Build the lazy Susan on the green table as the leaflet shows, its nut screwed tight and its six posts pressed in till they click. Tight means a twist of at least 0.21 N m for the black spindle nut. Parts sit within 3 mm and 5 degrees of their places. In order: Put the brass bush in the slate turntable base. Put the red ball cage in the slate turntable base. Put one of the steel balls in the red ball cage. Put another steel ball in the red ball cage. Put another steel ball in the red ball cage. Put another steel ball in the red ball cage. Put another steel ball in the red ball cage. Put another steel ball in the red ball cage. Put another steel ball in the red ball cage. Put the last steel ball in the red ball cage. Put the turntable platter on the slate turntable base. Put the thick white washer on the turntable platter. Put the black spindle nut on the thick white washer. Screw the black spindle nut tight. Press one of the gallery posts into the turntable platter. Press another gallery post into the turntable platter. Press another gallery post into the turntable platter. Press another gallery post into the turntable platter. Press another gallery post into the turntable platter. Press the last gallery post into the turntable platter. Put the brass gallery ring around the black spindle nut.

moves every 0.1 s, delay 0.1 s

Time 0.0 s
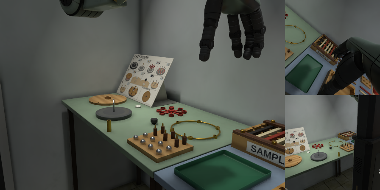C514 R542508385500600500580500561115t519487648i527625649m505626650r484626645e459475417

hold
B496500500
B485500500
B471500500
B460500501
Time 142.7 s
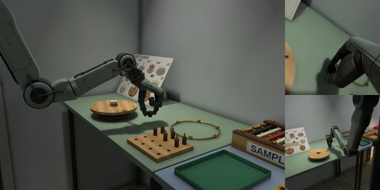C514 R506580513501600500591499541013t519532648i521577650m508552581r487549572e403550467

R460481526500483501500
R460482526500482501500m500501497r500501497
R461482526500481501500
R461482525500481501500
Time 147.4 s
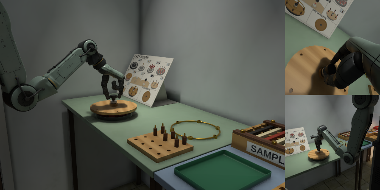C514 R464570540500600500592500539022t520527649i520583650m508553580r487550571e386554469

R489498516m500500503r500499506
R485499509m500500503r500499506
R484500498m500500503
R493500490
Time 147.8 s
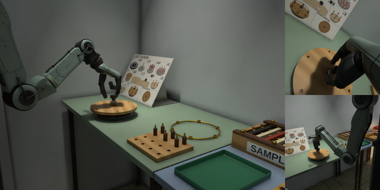C514 R459570544500600500592500539021t520528649i520584650m508553585r487549579e385554471

R504500487m500500503
R509501485i499500500
R509502481m500500502
R503501480i498494499
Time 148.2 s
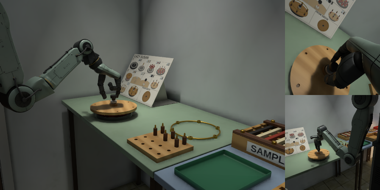C514 R461570539501600501592499540025t519528649i520591651m508553589r487549579e383555467

R496501482i499491499
R496501486i500489499
R499501491i501488498
R501501496i501490498
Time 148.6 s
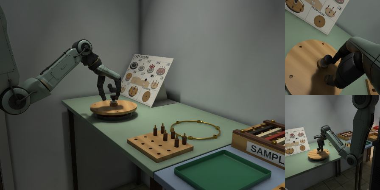C514 R460570532500600500592499539021t519528649i520583650m508553589r487549579e381555463

hold
R500500499i499502501
Ri499505501
hold
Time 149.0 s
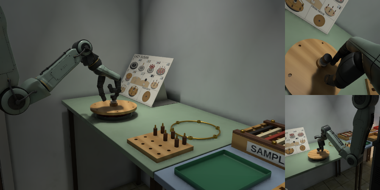C514 R460570532500600500592500539020t519528649i520582650m508553589r487549579e381555463

hold
R520500510
R535500519
R522500518
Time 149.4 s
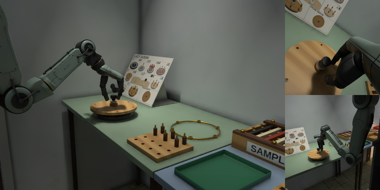C514 R468570536500600500592500539021t519528649i520584650m508553589r487549579e387554468

R500500513
R489499513
R489499518t505502500
R497500521t507504500
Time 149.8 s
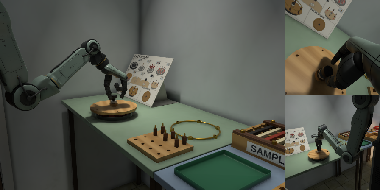C514 R466570540500600500592500540025t514524649i520584650m508553589r487549579e388553470

R505501520t508507500
R506500515t506510499
R499500507t502511499
R480500494t500506499
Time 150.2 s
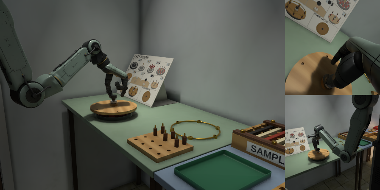C514 R467570548500600500592500539020t523529649i520584650m508553589r487549579e390552475

R466499483t497499500
R478499482t497497500
R499500485
R509502485t499498500
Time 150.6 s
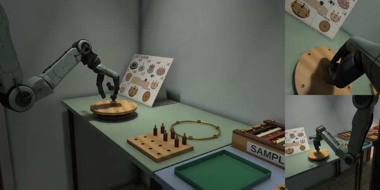C514 R457570542501600501592499540020t520529648i520585650m508553589r487549579e383554469

R510502481
R503501479i499494499
R496500481i500491499
R496501486i500490499
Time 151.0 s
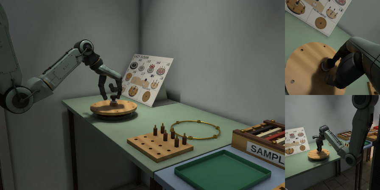C514 R460570534500600501592499539024t520528648i519591650m508553589r487549579e381555465

R503501493i501488499
R520501505i501490499
R533500516i500496499
R521500517i500503500
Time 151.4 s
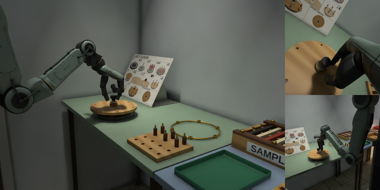C514 R468570536500600500592500539019t520528648i520579649m508553589r487549579e386554468

R500500513i499505500
R489499513i499504501
R489500518
R497500522t507504500
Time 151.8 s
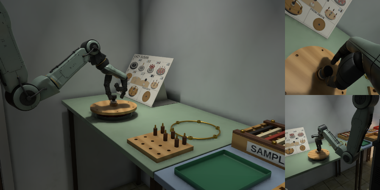C514 R466570540500600500592500540025t514524648i520584650m508553589r487549579e387553470

R505500520t507507500
R506500515t505511500
R499500507t502511500
R480500493t500507500
